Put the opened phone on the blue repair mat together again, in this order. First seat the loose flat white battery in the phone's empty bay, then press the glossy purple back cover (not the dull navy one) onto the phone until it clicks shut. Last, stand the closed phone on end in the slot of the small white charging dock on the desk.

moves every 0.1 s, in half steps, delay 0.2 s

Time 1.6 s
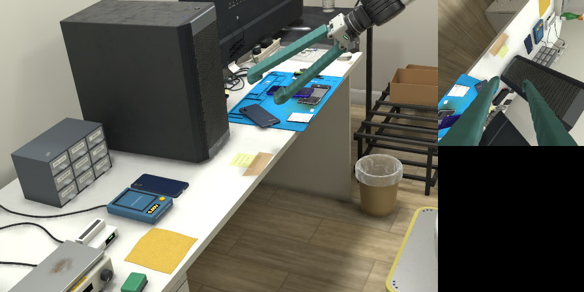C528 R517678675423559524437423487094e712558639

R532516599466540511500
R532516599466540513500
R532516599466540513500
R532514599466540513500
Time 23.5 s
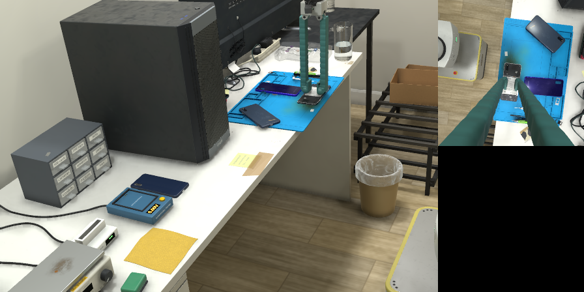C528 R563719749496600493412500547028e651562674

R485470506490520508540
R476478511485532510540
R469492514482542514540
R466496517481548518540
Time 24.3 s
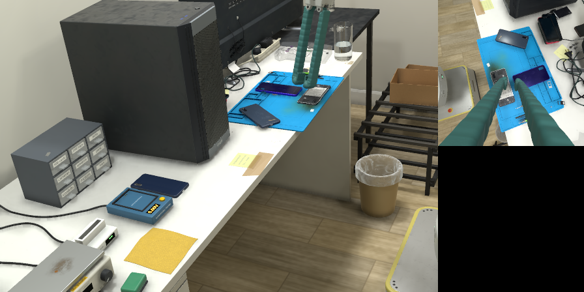C528 R552713754470593481447500585036e655562680

R464496518493550526540
R464496518496552527535
R464496518498552529500
R464494518500550528500
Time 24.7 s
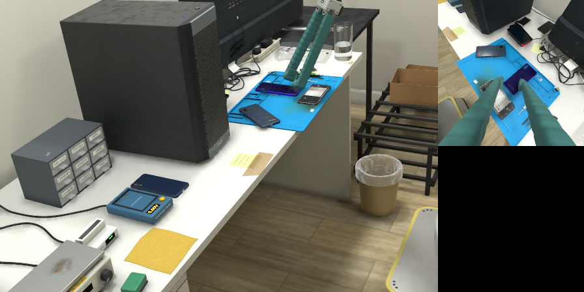C528 R543712759447584490482500598071e662560675

R468496517501546525500
R471496513504540522500
R476496511505534518500
R481496512504530516500
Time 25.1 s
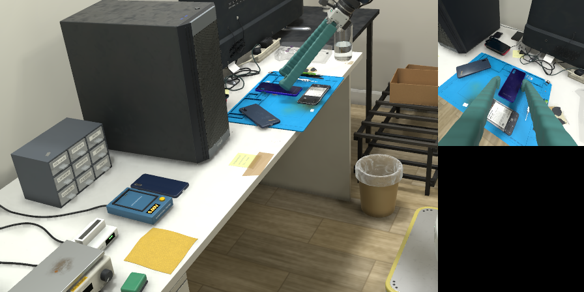C528 R536711762432573511517500599088e667558666

R484498508505524513500
R486498508504520511500
R488500507504518509500
R491506505503514507500
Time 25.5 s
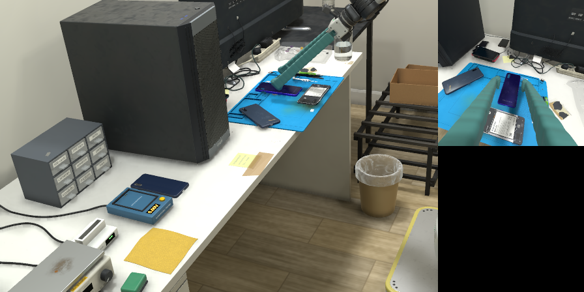C528 R533711765429566527535500594088e668557661

R493510503502510506500
R497510503
R498506501501502502500
R500504500
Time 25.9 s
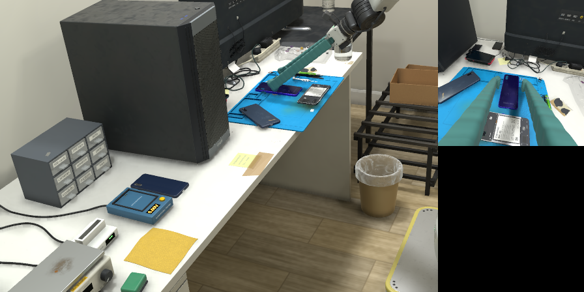C528 R531712766429562533542500591088e667557661

R500502500
hold
hold
R498508501
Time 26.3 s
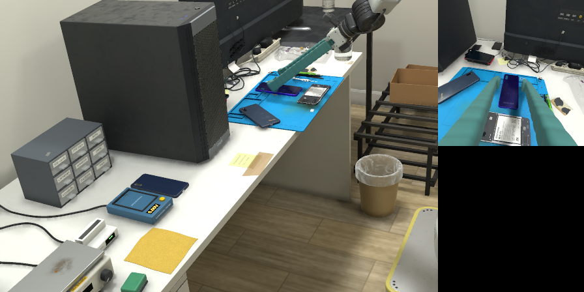C528 R531713766429562534543500590088e667557661

R498518501
R498526501
R497524499500502500500
R497518499
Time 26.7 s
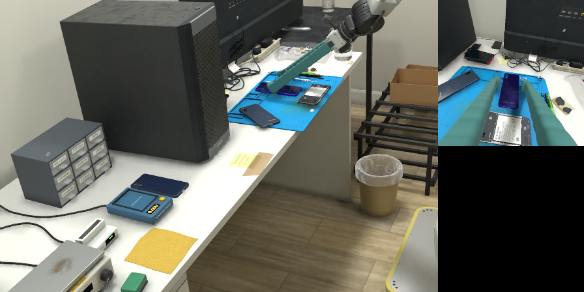C528 R531716766429562534543500590088e665558664

R500510500
R501506502
hold
R500506500499500498490
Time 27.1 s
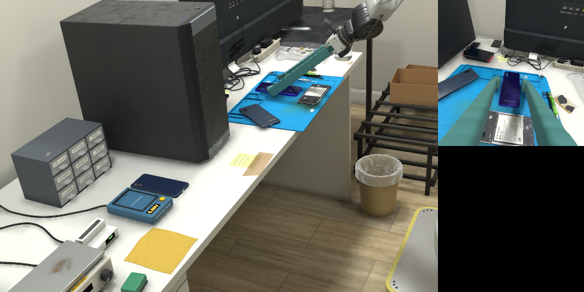C528 R531718766429562534544500590088e663558665

R500506500500500500490
R500506500500500500490
hold
R501506502499500498484
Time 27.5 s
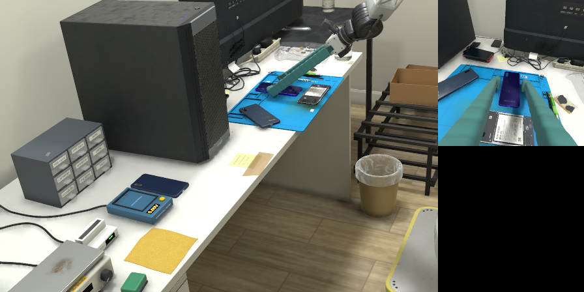C528 R531718766429562534544500590084e663558665

hold
hold
hold
hold
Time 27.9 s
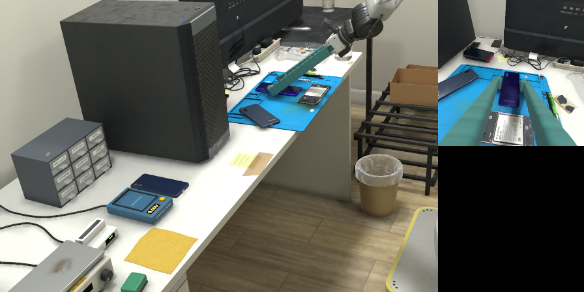C528 R531718766429562534543500590074e663558665

R500506500500500500490
hold
R500502500
R500498500
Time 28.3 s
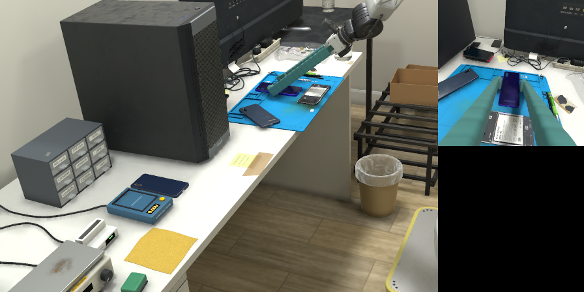C528 R531718766429562534543500590074e663558665

R500490500
R501482502
R501482502
R500488500
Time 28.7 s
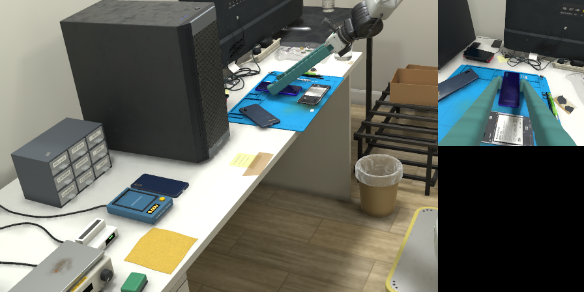C528 R531717766429562534543500590073e664558664

hold
R500498500
hold
hold
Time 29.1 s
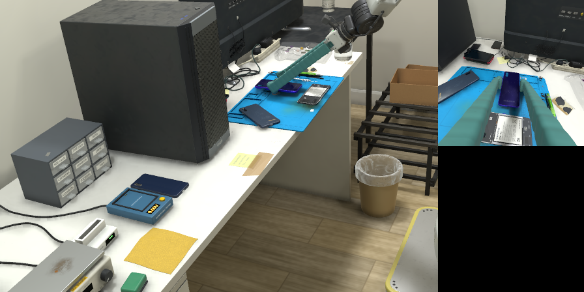C528 R531715766429562534543500590073e665558663

R504496499500496500500
R509494495500490500500
R515494490500482500500
R521494488500474500500
R526496484499464498500
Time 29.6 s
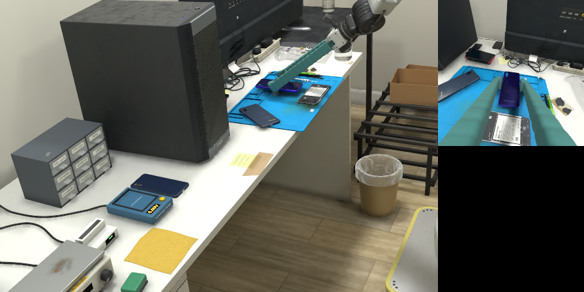C528 R532714765428562530539500592073e667558663

R527500481499458498500
R531502481499454498500
R533504481499450498500
R534502478499448498500
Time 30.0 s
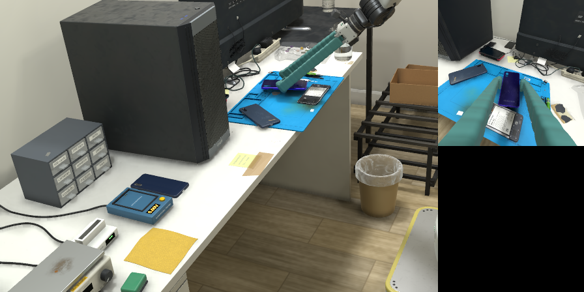C528 R537713761423562510513499599073e667559672

R534502478499446498500
R533502479499446498500
R533502481497448499500
R533500481497448499500
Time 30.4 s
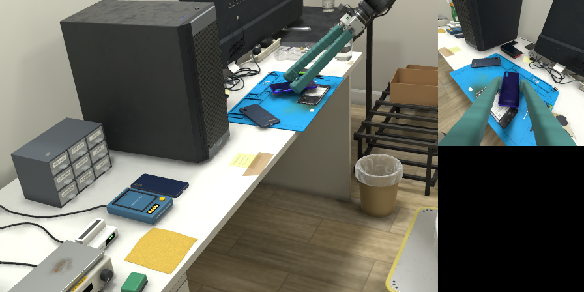C528 R545714757425564481475499597073e663563690

R533500479500446500500
R531502480500446500500
R533502481498448501500
R531502481498450501500
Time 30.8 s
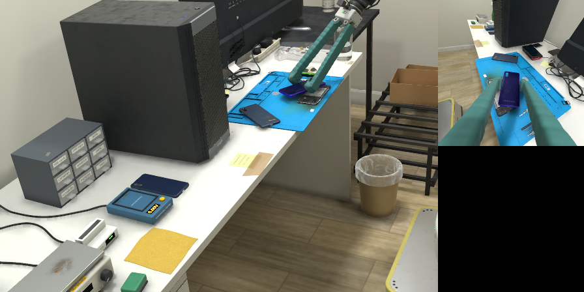C528 R553714752439565455440499580073e657570706

R530500482498452501500
R524500484498462501500
R515500490498476501500
R507500495500488500500
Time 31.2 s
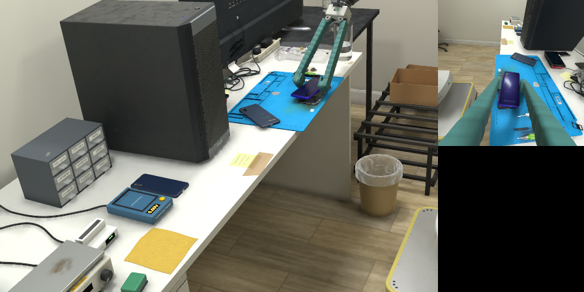C528 R560714749459565436416500554073e648577718

hold
R500498500
hold
hold
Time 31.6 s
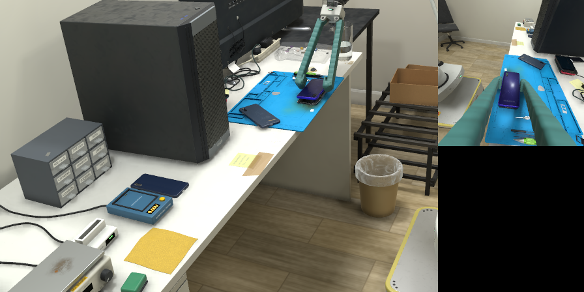C528 R562714748464565433412500547073e647578720

R499504498
R499508498
R499512498
R499514498
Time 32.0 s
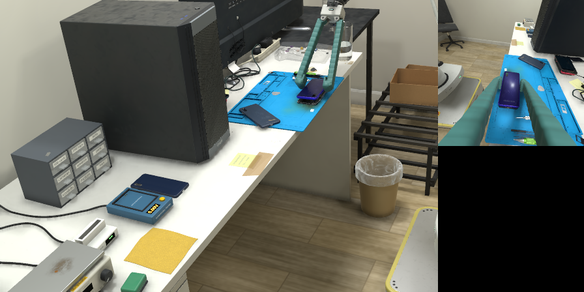C528 R562715747464565433412500547073e647578720

R500514500
R500510500500500500510
R500504500500500500509
hold
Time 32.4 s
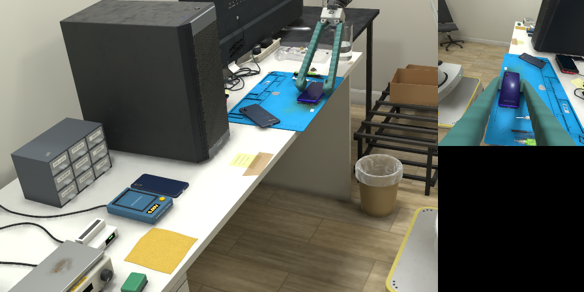C528 R562718747464565433412500547073e646579721

R500500500
hold
hold
hold
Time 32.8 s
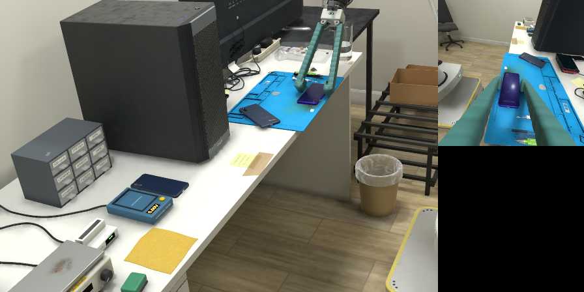C528 R562718747464565433412500547083e646579721

R500494500
R500488500
R500480500506500498500
R501476502510500494500
R503482501520500490500
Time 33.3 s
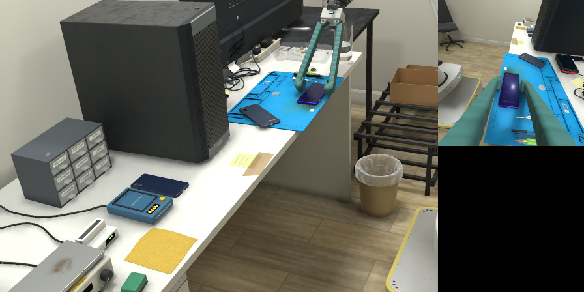C528 R562716747464565433412500547083e647577719

R503494503527500485460
R501496502530500484460
R502500506532500483460
R504502505534500483500
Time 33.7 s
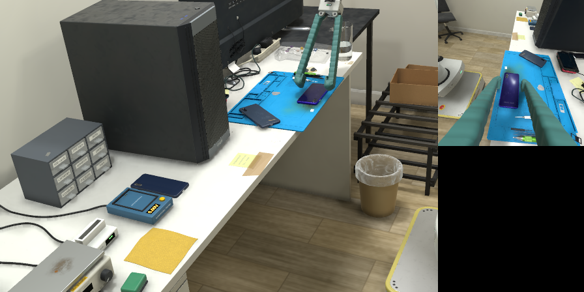C528 R562713748470578444412500547083e648571705

R501502504534500483460
R501500504534500483460
R502500506534500483468
R504498505534500483500
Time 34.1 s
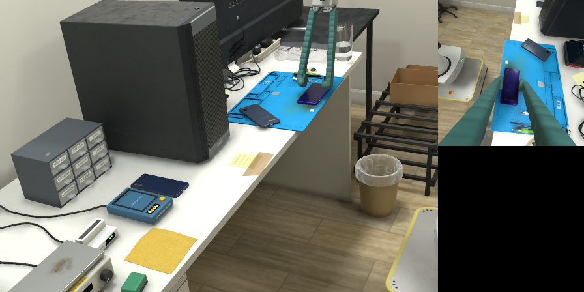C528 R562714749481592465412500547056e650565688

R502500506534500483500
R502500506534500483500
R502500506532500483500
R501502504529500487500
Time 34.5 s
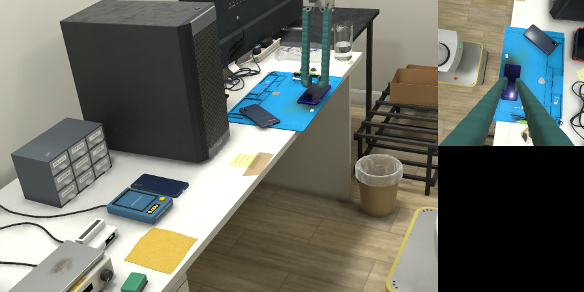C528 R563714750494599489412500547028e652561674

R501504504525500488500
R501506504518500491500
R501508502510500494500
hold
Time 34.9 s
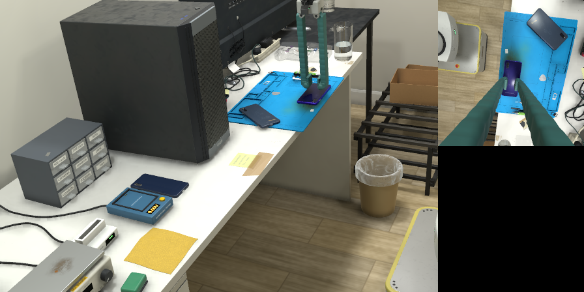C528 R563714751505599509412500547028e651560667

hold
hold
hold
R500504500
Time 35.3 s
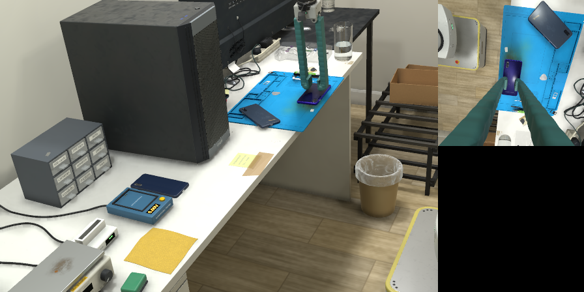C528 R564715751507599512412500547028e651560667

R500510500
R500514500
R500514500
R500514500
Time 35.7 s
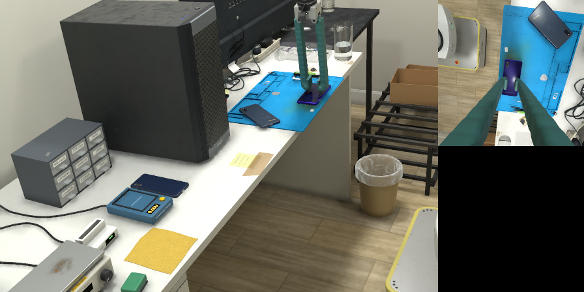C528 R564717751507599512412500547028e650560667

R500514500
R500518500
R500522500
R500524500
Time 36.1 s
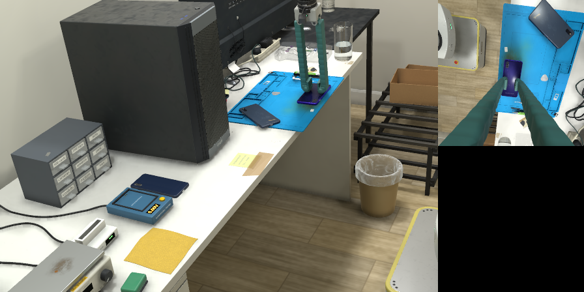C528 R564718751506599512412500547028e650560668

R500526500
hold
hold
R503522501
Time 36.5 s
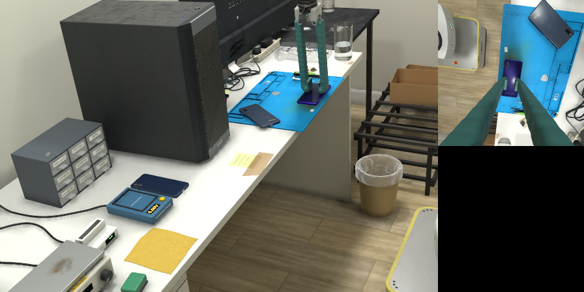C528 R564718751506599512412500547028e650560668

R503516501
R503508501
R503500501
R501496502
R501492502502500499540
